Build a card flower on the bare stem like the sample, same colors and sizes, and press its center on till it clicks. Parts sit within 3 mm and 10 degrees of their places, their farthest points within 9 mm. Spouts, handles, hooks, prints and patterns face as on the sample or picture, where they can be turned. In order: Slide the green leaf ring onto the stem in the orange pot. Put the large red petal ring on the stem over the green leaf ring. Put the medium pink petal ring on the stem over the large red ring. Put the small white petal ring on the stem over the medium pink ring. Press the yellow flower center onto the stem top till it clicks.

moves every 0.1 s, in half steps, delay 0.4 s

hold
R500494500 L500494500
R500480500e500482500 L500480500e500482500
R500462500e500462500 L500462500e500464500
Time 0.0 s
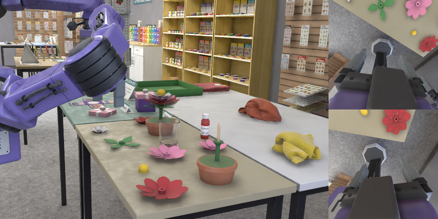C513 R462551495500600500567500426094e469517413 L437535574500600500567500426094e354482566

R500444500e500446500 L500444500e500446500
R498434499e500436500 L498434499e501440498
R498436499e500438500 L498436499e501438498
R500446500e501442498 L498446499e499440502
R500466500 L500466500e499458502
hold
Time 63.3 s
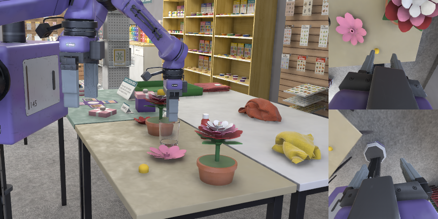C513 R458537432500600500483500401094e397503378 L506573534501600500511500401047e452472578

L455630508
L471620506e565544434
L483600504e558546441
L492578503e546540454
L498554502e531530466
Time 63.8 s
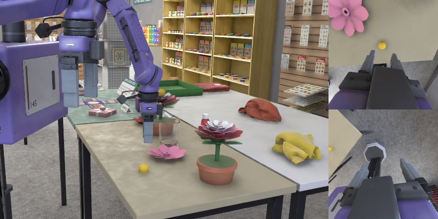C513 R458537432500600500483500401094e397503378 L488594538500600500511500401047e451471575

L498530500e517518480
Le507508491
hold
hold
hold
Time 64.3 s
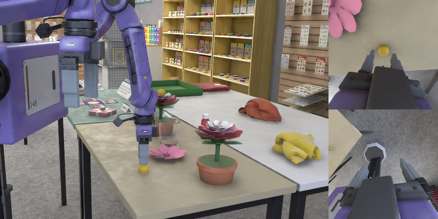C513 R458537432500600500483500401094e397503377 L485611539500600500511500401047e462479564

L502514500
L504526501
L504536501
L504538501
L500528500
hold
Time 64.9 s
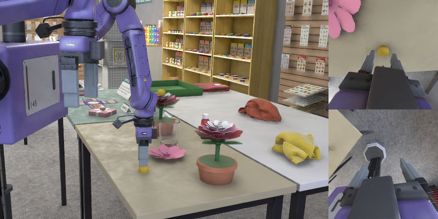C513 R458537432500600500483500401094e397503378 L485612539500600500511500401047e463480563

hold
L500502500500500500480
hold
hold
L500500500
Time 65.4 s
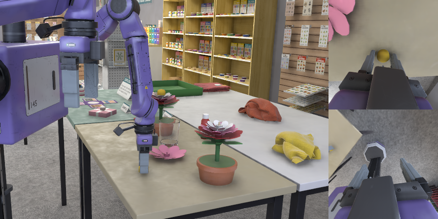C513 R458537432500600500483500401094e397503377 L485618539500600500511500401047e467484559

L500498500
L500482500
L500460500500500500490
L504424501
L506394499e440440573
L516368498e428438587
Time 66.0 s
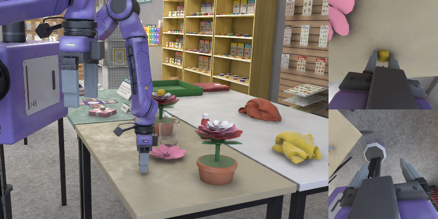C513 R458537432500600500483500401094e397503378 L485618539500600500511500401034e467484559

L527356495500500500500e423444591
L543352492e431458580
L558356488e445472563
L579366482e470488540
L598380479e493500519
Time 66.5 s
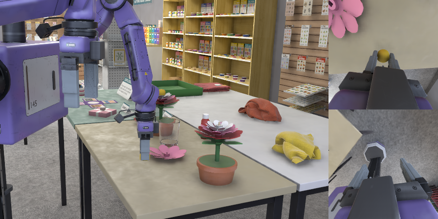C513 R458537432500600500483500401094e397503378 L486605538500600500511500401034e459476568

L616398475e521514497
L631416473e543526479
L643438470e561538464
L649454469e575550453
L650472467e582564444
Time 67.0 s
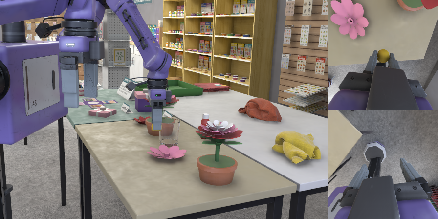C513 R458537432500600500483500401094e397503377 L498578536500600500511500401034e449470579

L645486469
L631498473
L610508476
L581516482
L552522489
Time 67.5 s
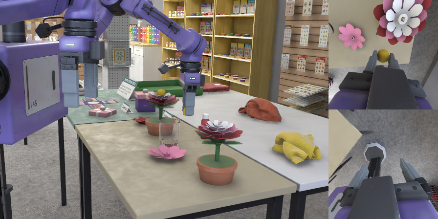C513 R458537432500600500483500401094e397503378 L524565531499600500511500401034e460477573

L527520493
hold
hold
hold
hold
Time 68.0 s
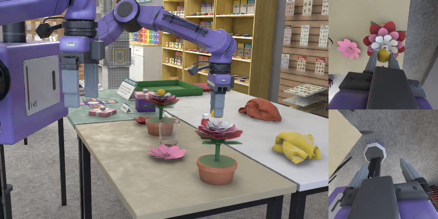C513 R458537432500600500483500401094e397503378 L544566526499600500511500401034e472491563

L502502500
L502506500
L500510500
L500512500
L500514502
L500514502
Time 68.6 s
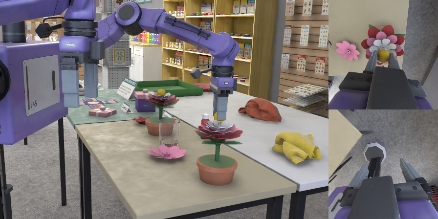C513 R458537432500600500483500401094e397503378 L546568526500600500511500401034e473492562

L500514502
L500514500
L500514500
L500514500
L500514500
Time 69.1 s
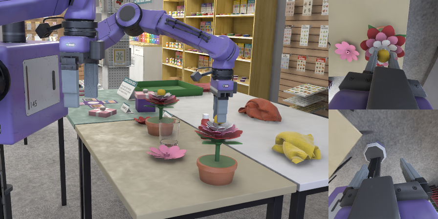C513 R458537432500600500483500401094e397503378 L546570526500600500511500401034e473493562

L500500500
hold
hold
hold
hold
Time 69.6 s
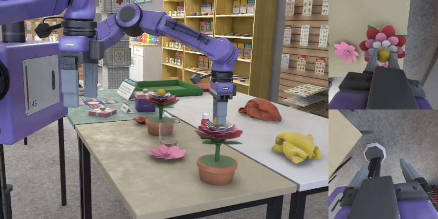C513 R457537432500600500483500401094e397503378 L546572526500600500511500401034e474494562

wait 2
L500504500
L500508500
L500512500
L500518500
L500522500
L500526500
L500530500
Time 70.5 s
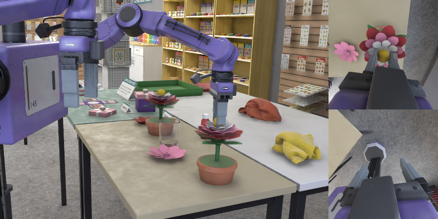C513 R458537432500600500483500401094e397503378 L546572526500600500511500401034e474494562

L502534500
L502538500
L506504501500500500500
L504504501500500502500
hold
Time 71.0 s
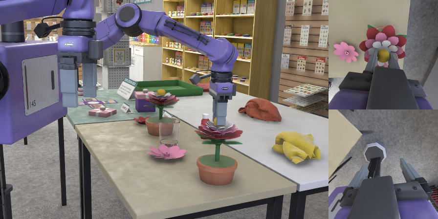C513 R457537432500600500483500401094e397503378 L545572526501600500511500401034e474494562

hold
hold
hold
L500502500
hold
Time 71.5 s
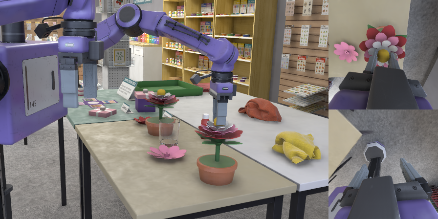C513 R458537432500600500483500401094e397503378 L546572526500600500511500401034e474494562

L500500500500500500500
L500498500
hold
hold
hold
hold
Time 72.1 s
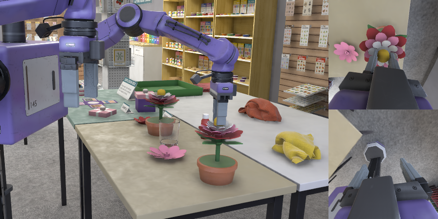C513 R458537432500600500483500401094e397503378 L546572526500600500511500401034e474494562

L500500500
L500500500500500500510
L500502500500500500507
L500500500
L500488500
L500470500
L498446502
L494426501
L481418506
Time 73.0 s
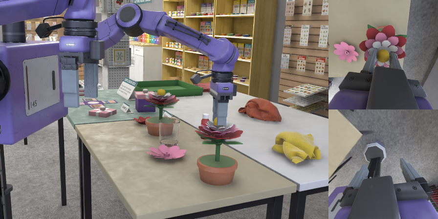C513 R458537432500600500483500401094e397503378 L546572526500600500511500401041e474494562

L468422510
L452436514
L441452518
L443466517
L454478514e468466532
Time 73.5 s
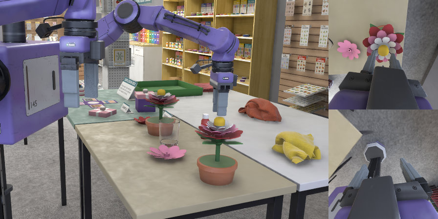C513 R458537432500600500483500401094e397503378 L545563526500600500511500401041e471490562

L471486508
hold
hold
hold
hold
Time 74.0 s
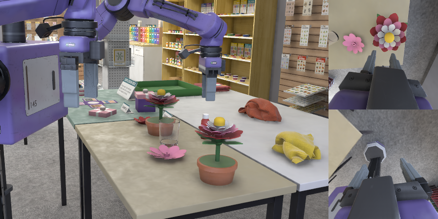C513 R458537432500600500483500401094e397503378 L536553529501600500511500401041e463480568

hold
hold
hold
hold
hold
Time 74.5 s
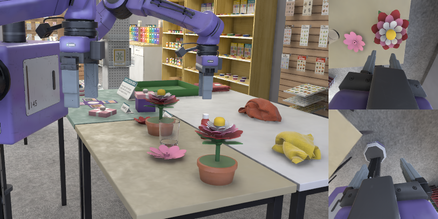C513 R458537432500600500483500401094e397503378 L534552529500600500511500401041e462479569

hold
hold
hold
hold
hold
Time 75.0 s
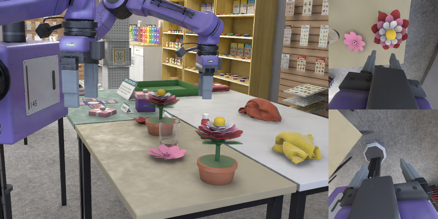C513 R458537432500600500483500401094e397503377 L534552529500600500511500401041e462479569

done
